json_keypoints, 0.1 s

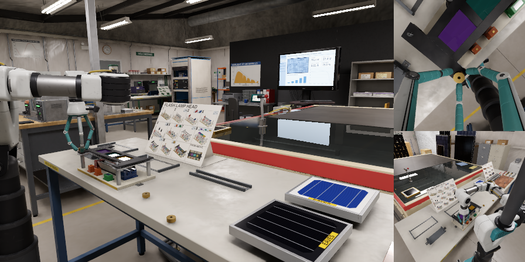R 277 67 100, 0 0 -100, -79 -61 0, 33, tips 0 -23 200, 20 11 200, -19 11 199. Base. Camera 355 -1173 374, 34 92 -18, 94 -35 -2
{"arm": {"points": [276.9, 68.0, 220.3, 297.9, 83.6, 100.3, 256.4, 51.3, 100.3], "thumb": [0.0, -22.8, 199.6], "index": [19.9, 11.4, 199.7], "middle": [-19.5, 10.9, 199.1]}, "base": [0.0, 0.0, 0.000]}

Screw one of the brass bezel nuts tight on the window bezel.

{"arm": {"points": [277.1, 67.7, 220.6, 284.0, 93.0, 100.6, 271.0, 42.2, 100.6], "index": [19.9, 11.3, 199.8], "middle": [-19.6, 10.9, 199.0]}, "base": [-0.1, 0.0, 0.000]}
